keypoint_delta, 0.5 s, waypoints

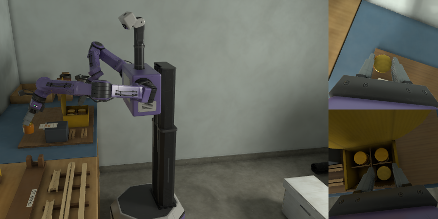R -512 616 1807, -49 86 -12, -24 0 97, 48. L -697 605 1458, -48 86 -18, -35 0 94, 45. Base. Camera 741, 1 34 94, 100 -2 0

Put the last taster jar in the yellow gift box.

R374409623577511476512510439 L645427586505501493495500510 B500500500
